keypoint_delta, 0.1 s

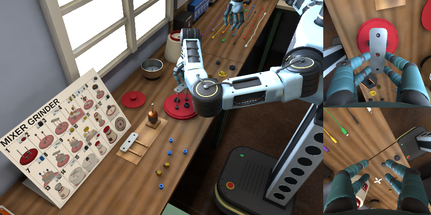R 382 614 1255, 0 100 0, 44 0 -90, 36, tips 19 -26 131, 19 26 131, -19 26 131, -19 -26 131. L 106 679 838, 0 100 0, -78 0 62, 26, tips 18 22 131, 19 -20 130, -19 -20 130, -19 21 131. Base. Camera 815, 0 70 71, 100 0 0

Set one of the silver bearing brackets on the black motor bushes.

R500500500498500504502500496t500500500i500500500m500500500r500500500 L501507499510500493487501512t500484495i499527488m500528486r500471486 B500500500
